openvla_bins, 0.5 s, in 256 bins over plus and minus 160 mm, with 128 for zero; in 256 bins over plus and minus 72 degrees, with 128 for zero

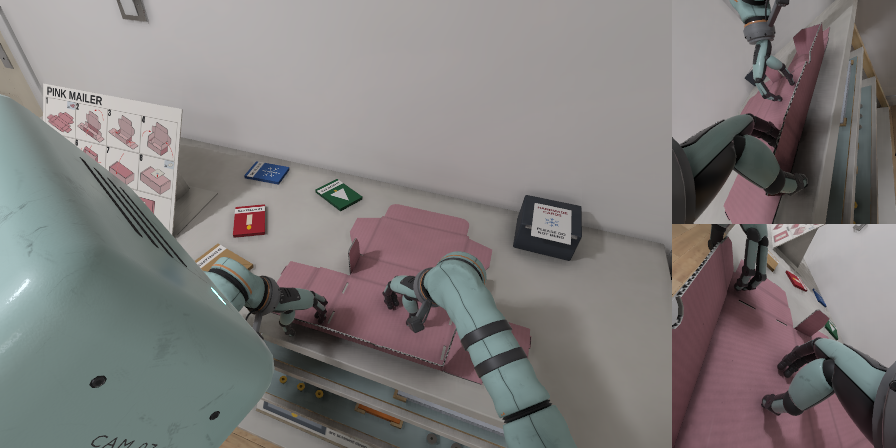R 125 170 821, 3 75 66, -55 -54 63, 37, tips 13 15 105, 18 64 105, 3 64 105. L -57 189 800, 11 71 70, -87 41 -27, 44, tips 12 -11 104, 18 -68 105, 3 -68 105. Base. Camera 691, -3 -75 -67

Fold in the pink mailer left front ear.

128 128 128 128 128 128 118 128 128 128 127 127 129 128 128 128 149 98 150 128 143 141 95 129 118 127 128 134 127 128 131 127 128 128 128
